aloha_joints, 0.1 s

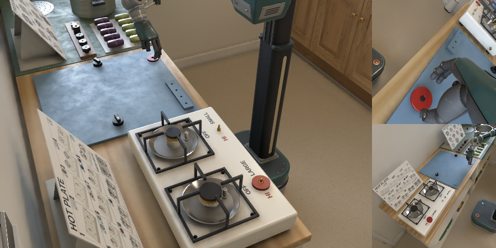R joints 72 65 -87 110 112 -60 -63, 419 -155 911, -1 0 -100, -12 99 0, 59, tips 15 10 124, 24 84 125, 6 84 125, -10 40 66, -21 39 59. Torso joints 713. Base. Camera 912 1247 1767, -32 -69 -65, -90 43 -2
[1.260, 1.136, -1.517, 1.920, 1.949, -1.051, -1.096, 0.61, 0.015, 0.010, 0.124, 0.024, 0.084, 0.125, 0.006, 0.084, 0.125, -0.010, 0.040, 0.066, -0.021, 0.039, 0.059, 0.713, 0.000, 0.000, 0.000]

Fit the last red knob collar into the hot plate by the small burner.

[1.245, 1.140, -1.520, 1.918, 1.945, -1.042, -1.110, 0.61, 0.015, 0.009, 0.124, 0.024, 0.084, 0.125, 0.006, 0.084, 0.125, -0.010, 0.040, 0.065, -0.021, 0.039, 0.059, 0.713, 0.000, 0.000, 0.000]
